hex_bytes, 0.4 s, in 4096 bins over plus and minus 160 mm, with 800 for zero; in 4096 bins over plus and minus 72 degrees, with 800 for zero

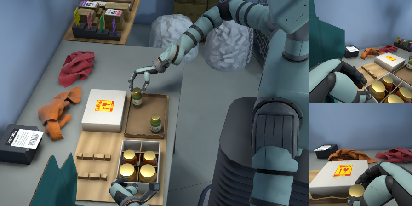R -76 941 987, -31 66 -68, -91 0 41, 25, tips 13 20 104, 17 58 105, 3 59 106. L -75 858 518, 27 64 72, 94 -1 -35, 14, tips 13 -26 105, 18 -53 105, 4 -53 106. Base. Camera 1037, 0 72 70, 100 1 0

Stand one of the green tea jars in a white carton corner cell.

CA666D92687180479FDDE8008008008008008008008008007FF8027FF800800800D1B800800800800800800800800800800800800
